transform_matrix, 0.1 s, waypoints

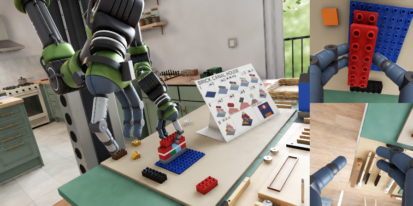R 600 -320 316, 0 0 -100, -33 94 0, 45, tips 0 -32 145, 12 30 146, -12 31 146. L 354 61 96, -3 1 -100, 100 -2 -3, 32, tips 0 24 144, 12 -25 147, -12 -25 147. Base. Camera 921 -531 467, -70 67 -25, 71 68 -17
right matrix: -0.943 -0.334 0.002 0.600 -0.334 0.943 -0.003 -0.320 -0.001 -0.003 -1.000 0.316; gripper: 0.045; thumb: 0.000 -0.032 0.145; index: 0.012 0.030 0.146; middle: -0.012 0.031 0.146
left matrix: 0.020 0.999 -0.032 0.354 1.000 -0.019 0.011 0.061 0.010 -0.032 -0.999 0.096; gripper: 0.032; thumb: 0.000 0.024 0.144; index: 0.012 -0.025 0.147; middle: -0.012 -0.025 0.147
base: 0.000 0.000 0.000

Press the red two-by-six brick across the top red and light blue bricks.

right matrix: -0.941 -0.339 0.000 0.600 -0.339 0.941 -0.003 -0.319 0.001 -0.003 -1.000 0.316
left matrix: 0.018 1.000 -0.017 0.354 1.000 -0.018 0.007 0.061 0.007 -0.018 -1.000 0.096; gripper: 0.040; thumb: 0.000 0.029 0.145; index: 0.012 -0.028 0.147; middle: -0.012 -0.027 0.147
